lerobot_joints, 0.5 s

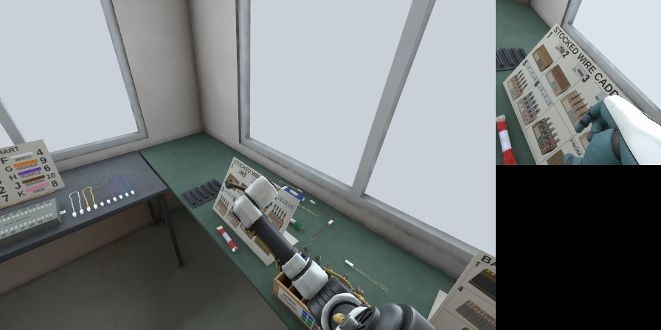R joints 14 30 101 2 -86 61, 492 -459 1011, 17 6 -98, 54 -84 4, 20, tips 15 23 124, 15 71 125, 7 44 74, -10 40 66, -22 39 59. Torso joints 448. Base. Head -40 32. Camera 62 -63 1573, 65 -55 -53, -64 -76 0
{"j1.pos": 14.0, "j2.pos": 30.4, "j3.pos": 101.5, "j4.pos": 1.9, "j5.pos": -86.3, "j6.pos": 61.4, "grip.pos": 20, "thumb_x.pos": 15.0, "thumb_y.pos": 22.9, "thumb_z.pos": 124.3, "index_x.pos": 15.1, "index_y.pos": 71.1, "index_z.pos": 125.3, "middle_x.pos": 6.5, "middle_y.pos": 43.7, "middle_z.pos": 74.2, "ring_x.pos": -10.0, "ring_y.pos": 40.2, "ring_z.pos": 66.0, "little_x.pos": -21.5, "little_y.pos": 38.7, "little_z.pos": 59.3, "t1.pos": 448.3, "forward.pos": 0.0, "left.pos": 0.0, "turn_left.pos": 0.0, "pan.pos": -40.1, "tilt.pos": 31.6}

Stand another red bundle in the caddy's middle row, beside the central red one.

{"j1.pos": 13.7, "j2.pos": 30.6, "j3.pos": 102.0, "j4.pos": 2.1, "j5.pos": -86.4, "j6.pos": 61.7, "grip.pos": 21, "thumb_x.pos": 15.1, "thumb_y.pos": 22.6, "thumb_z.pos": 124.3, "index_x.pos": 15.0, "index_y.pos": 70.9, "index_z.pos": 125.2, "middle_x.pos": 5.7, "middle_y.pos": 43.6, "middle_z.pos": 74.0, "ring_x.pos": -10.1, "ring_y.pos": 40.0, "ring_z.pos": 65.2, "little_x.pos": -21.3, "little_y.pos": 38.6, "little_z.pos": 59.3, "t1.pos": 448.3, "forward.pos": 86.5, "left.pos": 1.6, "turn_left.pos": 0.1, "pan.pos": -40.0, "tilt.pos": 31.6}
